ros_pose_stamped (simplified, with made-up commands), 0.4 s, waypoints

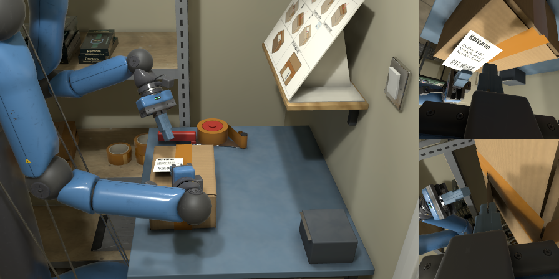R 380 -52 148, -23 94 -25, 0 -26 -97, 0. L 354 69 182, 35 -50 -79, 82 58 0, 0. Base. Camera 446 -1001 834, 2 85 -53, 100 -2 1
right_pose: {position: {x: 0.3797, y: -0.0516, z: 0.1476}, orientation: {x: -0.788, y: -0.069, z: 0.092, w: 0.605}}
right_gripper: {position: 0.0003}
left_pose: {position: {x: 0.3537, y: 0.0693, z: 0.1819}, orientation: {x: 0.436, y: 0.840, z: -0.149, w: 0.288}}
left_gripper: {position: 0.0000}
base: {forward: 0.0000, left: 0.0000, turn_left: 0.000}

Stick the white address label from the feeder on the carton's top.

right_pose: {position: {x: 0.3794, y: -0.0541, z: 0.1358}, orientation: {x: -0.813, y: -0.066, z: 0.094, w: 0.571}}
right_gripper: {position: 0.0000}
left_pose: {position: {x: 0.3524, y: 0.0424, z: 0.1368}, orientation: {x: 0.435, y: 0.839, z: -0.149, w: 0.290}}
left_gripper: {position: 0.0004}
base: {forward: 0.0001, left: 0.0000, turn_left: 0.000}
